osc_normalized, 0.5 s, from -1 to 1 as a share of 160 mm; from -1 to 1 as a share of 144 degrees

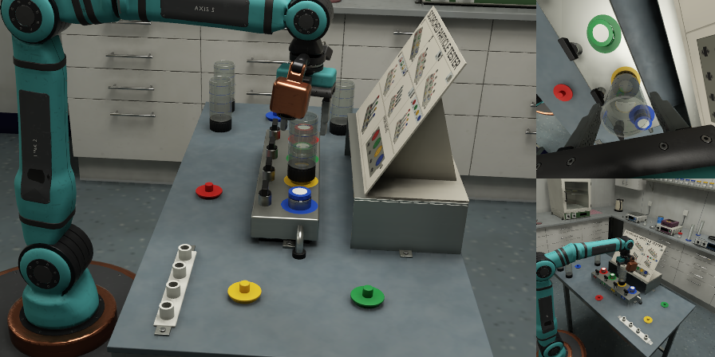R 584 240 182, 0 -1 -100, 94 35 -1, 70. Base. Camera 1331 -956 753, -51 74 -44, 81 58 2

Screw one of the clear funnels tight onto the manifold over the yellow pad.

[0.003, -0.002, 0.004, 0.001, 0.002, 0.414, -0.28, 0.000, 0.000, 0.000]
